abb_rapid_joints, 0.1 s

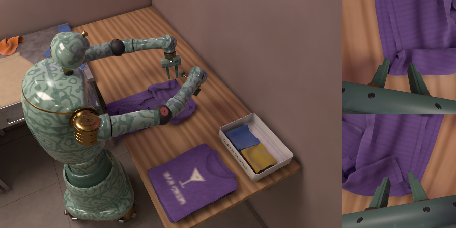R joints 87 8 -64 45 119 -114 -52, 628 -72 883, -13 27 -95, 84 55 4, 37. L joints 85 17 -64 50 117 -108 -44, 643 131 873, -5 -31 -95, -96 29 -4, 37. Torso joints 254. Base. Camera 119 -980 1984, 26 59 -77, 89 -45 -3
T_ROB_R: MoveAbsJ [87.0,8.1,-64.4,44.7,118.5,-114.2,-52.5], vmax, fine, tool0;
T_ROB_R: g_MoveTo 36.9;
T_ROB_L: MoveAbsJ [84.9,17.0,-64.0,49.9,116.6,-108.4,-43.8], vmax, fine, tool0;
T_ROB_L: g_MoveTo 36.8;
Set_torso [254.3];
Set_base [0.0,0.0,0.0];

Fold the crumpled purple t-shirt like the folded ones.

T_ROB_R: MoveAbsJ [87.0,5.3,-65.2,43.2,118.7,-117.3,-56.2], vmax, fine, tool0;
T_ROB_L: MoveAbsJ [85.3,14.7,-65.1,47.2,116.4,-110.6,-45.4], vmax, fine, tool0;
